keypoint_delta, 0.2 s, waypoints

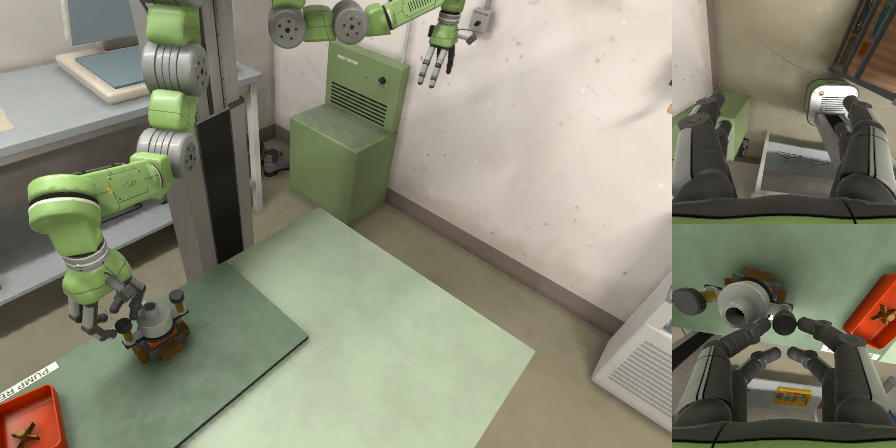R -339 623 434, -1 100 0, -50 0 -86, 28, tips 19 -22 147, 18 23 147, -18 11 143, -18 -12 143. L 344 457 1258, 0 100 0, -52 0 -86, 126, tips 18 74 147, 18 -74 147, -18 -74 147, -18 74 147. Base. Camera 745, 5 65 75, 100 -8 0

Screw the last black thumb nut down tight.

R498500490476499512526499489t500497500i500502500m500511503r500490503 L500500500 B500500500
